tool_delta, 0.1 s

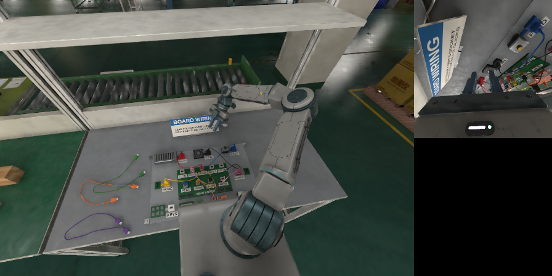R 33 678 598, -37 87 -32, 65 -1 -76, 27. Base. Camera 802, 0 79 61, 100 0 0

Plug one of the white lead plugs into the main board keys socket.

R532489484509503516500 B500500500
